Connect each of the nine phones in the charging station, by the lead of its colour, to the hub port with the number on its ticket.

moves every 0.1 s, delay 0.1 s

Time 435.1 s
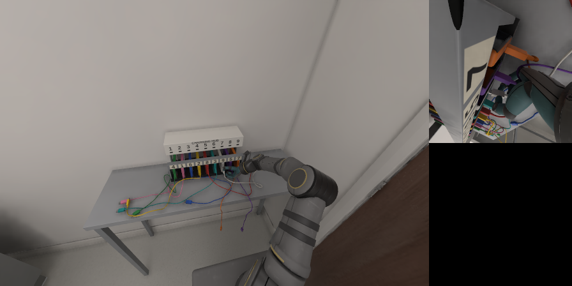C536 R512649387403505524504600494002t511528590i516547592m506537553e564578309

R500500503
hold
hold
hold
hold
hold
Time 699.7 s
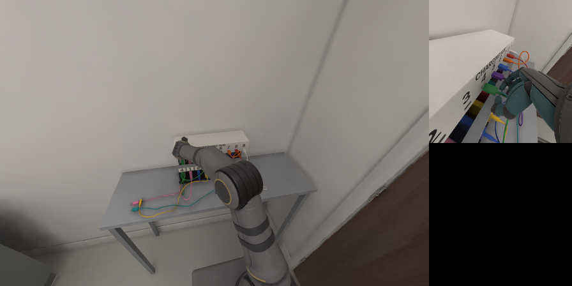C536 R490629391491587549598500518007t513525590i515554592m505537558e514566301

Rt501500500
R501501501
R501502502
hold
R501501502
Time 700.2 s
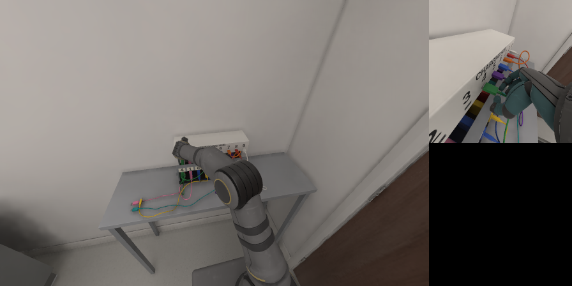C536 R490629391491587549598500518007t514525590i515554592m505537562e514566302

hold
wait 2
Rt500502500i500497500
Rt500504500i500494500
hold
Ri501494499
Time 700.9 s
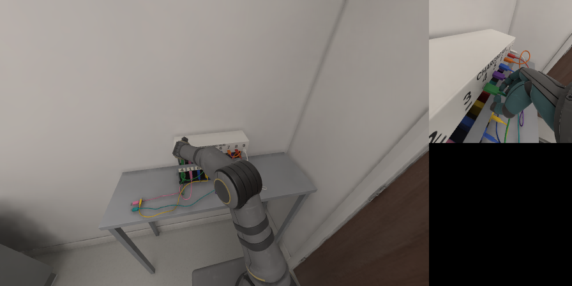C536 R490629391491587549598500518003t514528591i515550592m505537562e514566302

Rt501499499i501498498
Rt501503497i501495496m500500499
Rt501508496i501492495m500500497
Rt501510495i502491495
Rt501510496i502490495m500500497
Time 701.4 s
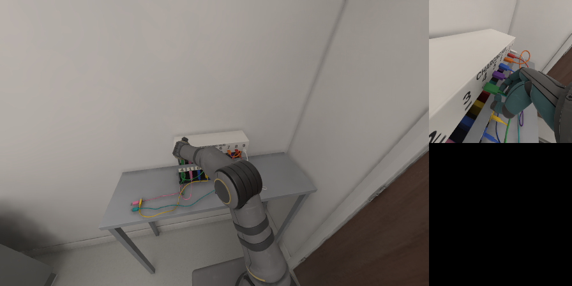C536 R490629391491587549598500518001t515528590i516547590m505537560e514566302

Rt501511495i502489495m500500497
hold
Rt501512494i501489494m500500497
Ri502489494
hold
Rt501513494m500500498
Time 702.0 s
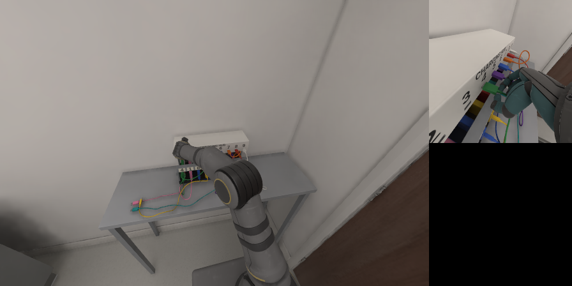C536 R490629391491587549598501518000t515528590i516545591m506537556e514566302

hold
hold
Ri502488493m500501498
R501499502
hold
hold
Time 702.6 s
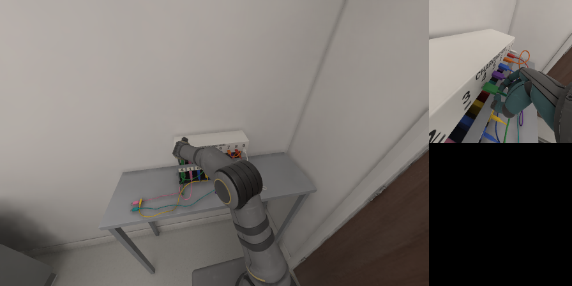C536 R490629391491587549598501518001t515529591i517546591m506538553e514566302

R501499504
R500499506
R500499507
R499499508
R500499510
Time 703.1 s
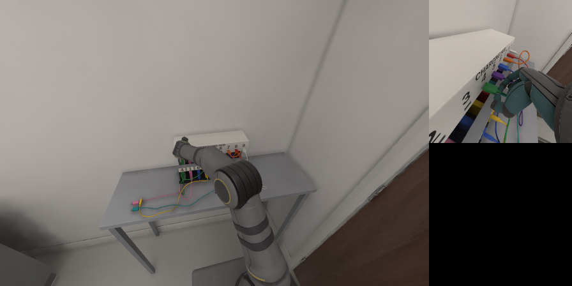C536 R490629392491587549598501518001t515529591i517546592m506538552e514566303

R500499511
R500500513
R498500512t502511495
R497500512
R497499512
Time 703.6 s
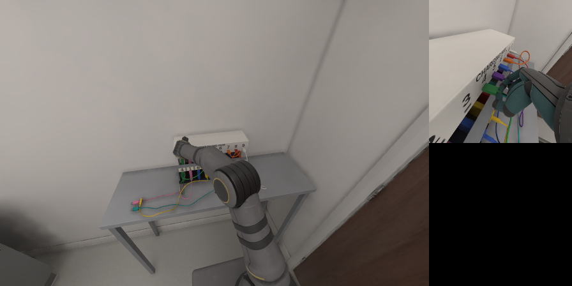C536 R490629393491587549599500517000t514532589i517544590m506538552e513567305

R497499510
R498499509
R498499508
hold
hold
R499499507t502509495i501490495
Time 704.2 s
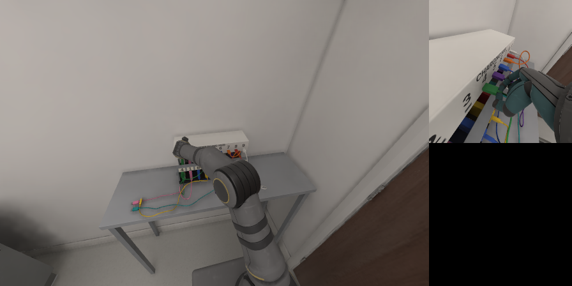C536 R490629393491586549599500517000t514533589i517544590m506538552e513567304

R500499505t502505497i501495497m500499502
R501500503t501496500i499505500m500498506
R501500501500500500500t500490501i497512501m500500507
R501499501t500489502i497514502m500501507
R501498500t500489502i497514502m500500505
R502495497t500495501i499505501
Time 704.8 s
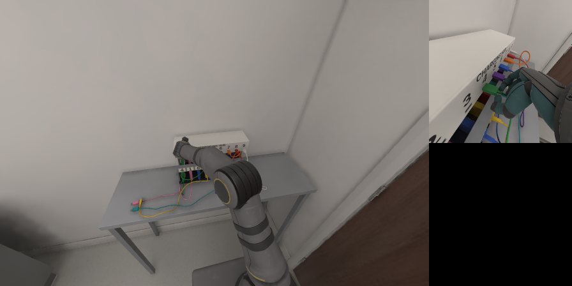C536 R491629392491586550599500517010t514523590i515555591m506537560e514566302

R502491494t500499500i500501500m500499503
R500484490500499500500m500500501
R496477485500496500500i500499500
R488472478499491500500
R479472472499485499500
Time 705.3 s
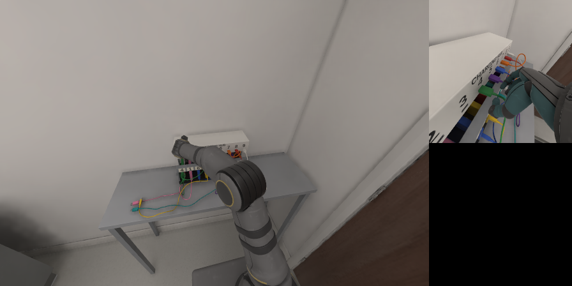C536 R490623388490586549598500520013t514521591i514558592m506536563e516562296

R467480470499479499500
R459491470499475499500
R454503473499472499500
R452511474499470499500
R451515475499469499500
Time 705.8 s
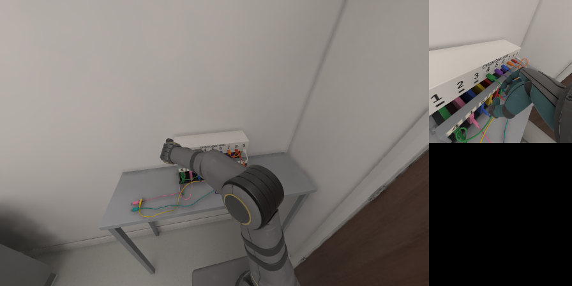C536 R473618375475587542586499552013t514521591i514558592m506536563e518557287

R451516476499469500500
R450516476499469500500
R450516476499470500500e498501502
R450517476499470500500e496503506
R452520477499470500500
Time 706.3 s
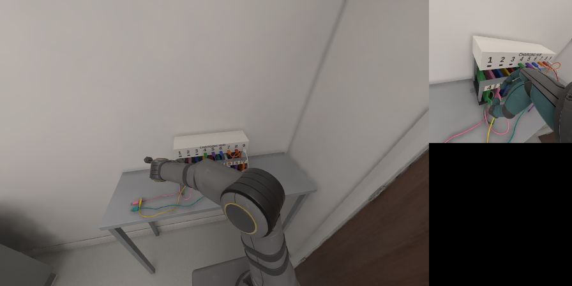C536 R450625363460588526553499585013t514521591i514558592m506536563e517557287

R453527478500471500500
R454534479500472501500
R455540481499473501500
R457544483499474502500
R458545484499475502500
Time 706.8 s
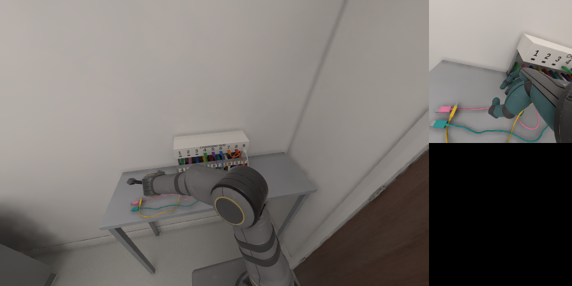C536 R429639353453588506512500599013t514521591i514558592m506536563e510562293

R461543484500476502500
R469534488500481501500
R478524492500486501500
R489513497
hold
